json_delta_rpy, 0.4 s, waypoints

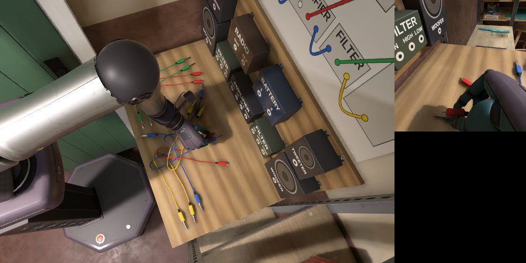R 568 -30 54, 64 -1 -77, -1 -100 1, 2, tips 13 34 125, 16 56 126, 6 45 63, -10 43 55, -22 42 50. Base. Camera 404 -233 892, 15 27 -95, 92 -38 4

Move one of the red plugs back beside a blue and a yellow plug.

{"arm": {"position": {"x": 15.7, "y": 36.9, "z": -25.3}, "rotation": {"roll": 0.2, "pitch": 0.0, "yaw": 19.7}, "grip": 0.01, "thumb": {"thumb_x": 3.9, "thumb_y": 18.2, "thumb_z": -6.1}, "index": {"index_x": 2.9, "index_y": -18.2, "index_z": -7.1}, "middle": {"middle_x": 0.0, "middle_y": 0.0, "middle_z": -0.2}, "ring": {"ring_x": -0.1, "ring_y": 0.3, "ring_z": -0.1}, "little": {"little_x": 0.4, "little_y": 0.0, "little_z": -0.1}}, "base": {"forward": 0.0, "left": 0.1, "turn_left": 0.0}}
